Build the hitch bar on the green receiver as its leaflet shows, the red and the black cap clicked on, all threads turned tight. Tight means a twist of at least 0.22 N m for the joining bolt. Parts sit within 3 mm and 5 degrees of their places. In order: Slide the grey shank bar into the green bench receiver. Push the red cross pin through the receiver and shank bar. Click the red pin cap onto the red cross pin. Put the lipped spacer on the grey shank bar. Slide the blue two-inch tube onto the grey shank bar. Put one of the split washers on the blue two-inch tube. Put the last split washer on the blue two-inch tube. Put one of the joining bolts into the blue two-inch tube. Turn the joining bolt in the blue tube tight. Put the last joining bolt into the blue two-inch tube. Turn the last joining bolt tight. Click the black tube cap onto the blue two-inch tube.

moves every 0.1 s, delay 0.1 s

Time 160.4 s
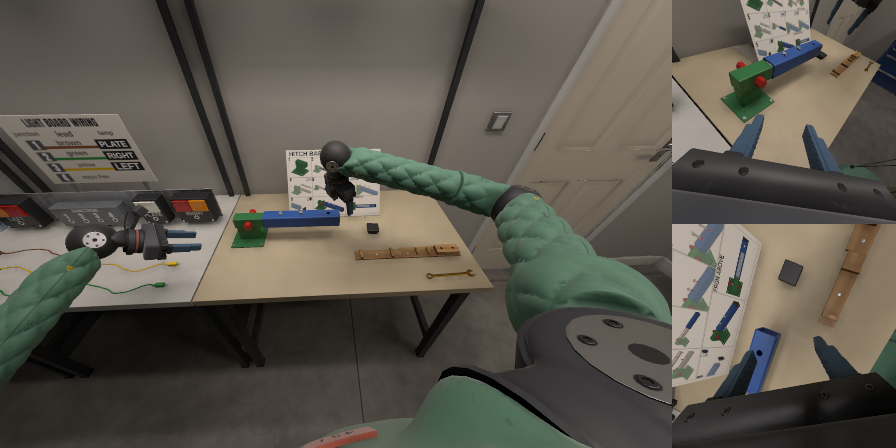C542 R512623410513595529568513428080e626588363 L392626371567553552561500421055e330630223

R556522500509466489500
R549531508509466490500
R540539515509467490500
R531545522508470490500
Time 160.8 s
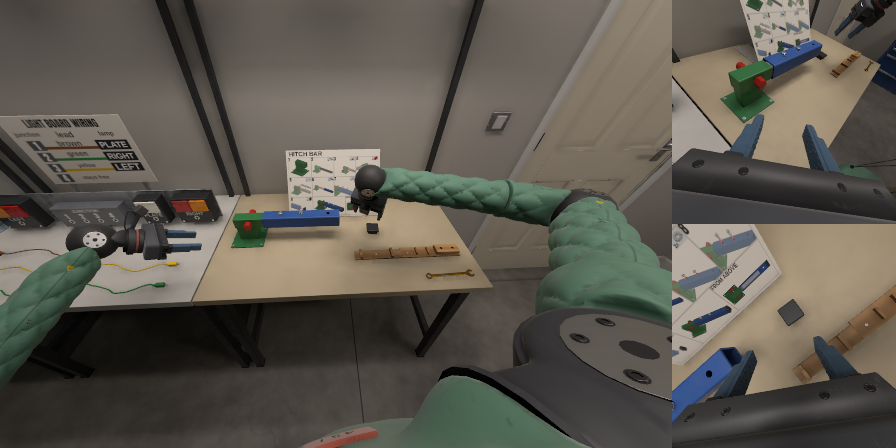C541 R532636413508588546595507471080e647582347 L392626371567553552561500421055e330631223

R520548526507475492500e511502488
R510543525504484496500e500506498
R504536522502493498500
R501522513501498500500
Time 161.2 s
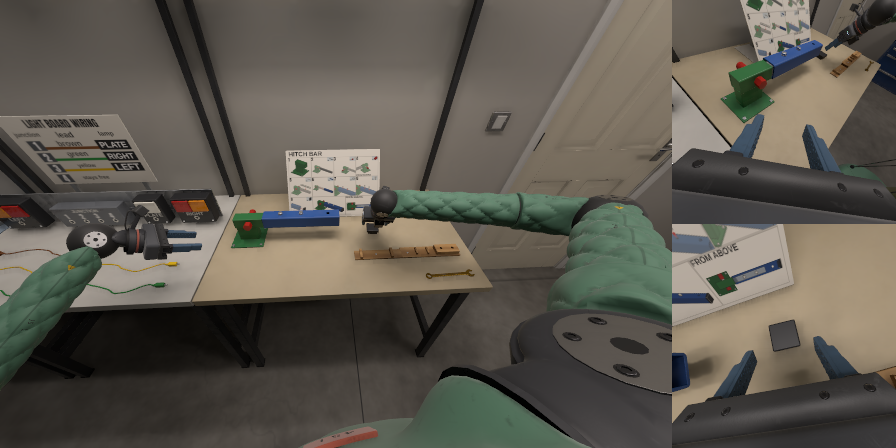C542 R539655424502585553600500496080e650583343 L392626371567553552561500421055e330631223

R499509505
hold
hold
hold
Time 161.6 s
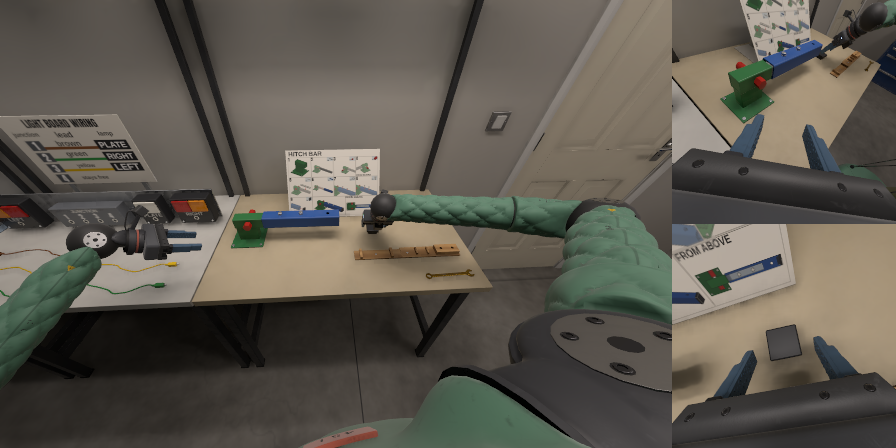C541 R539658425502584553600500497080e650584343 L392626371567553552561500421055e330631223

hold
R499498499
R498498499
R498497499
hold
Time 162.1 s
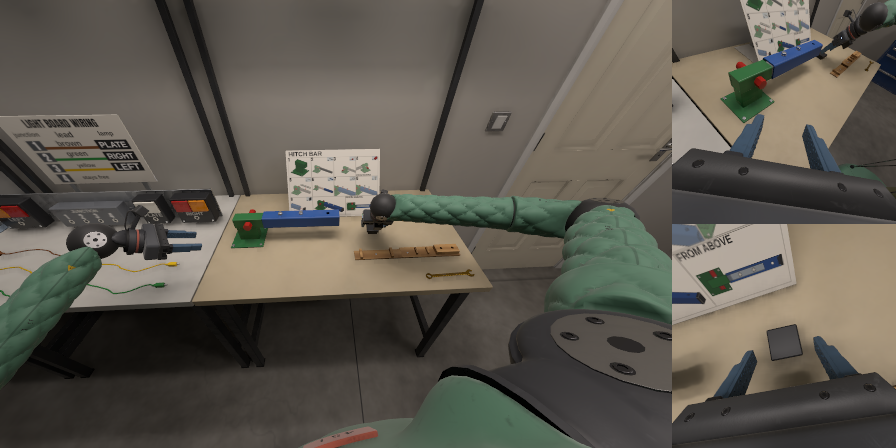C542 R538658425502585553600500497080e649584344 L392626371567553552561500421055e330631223

hold
hold
R500500500
R500502502500500500490
R500506504
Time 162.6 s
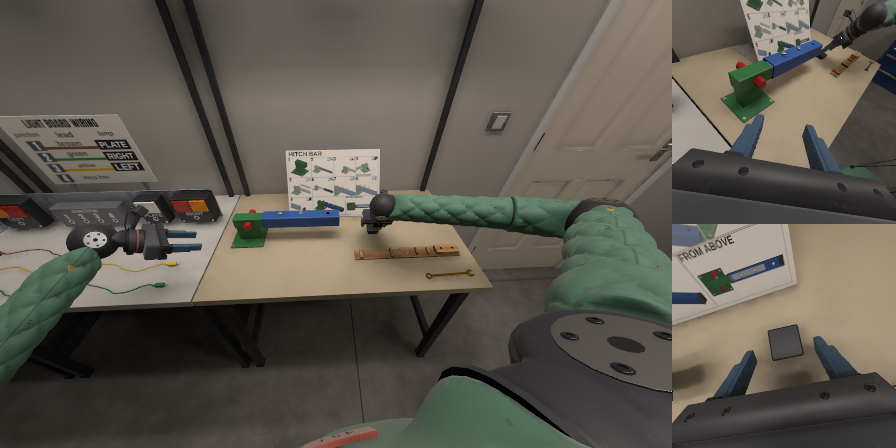C541 R538658426502585553600500497080e649585344 L392626371567553552561500421055e330631223

R500509505
R500509506
R500508505
R500506504
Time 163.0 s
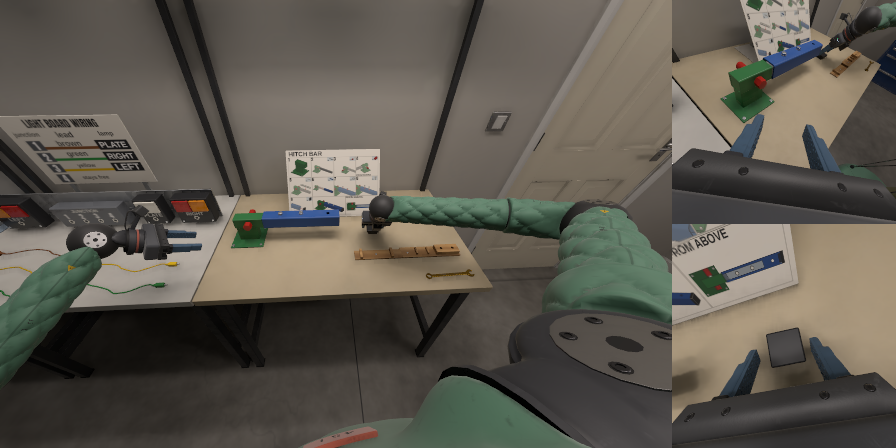C542 R538662429501585553600500497070e648587345 L392626371567553552561500421055e330631223

R500504502
hold
hold
R499498499501500500460
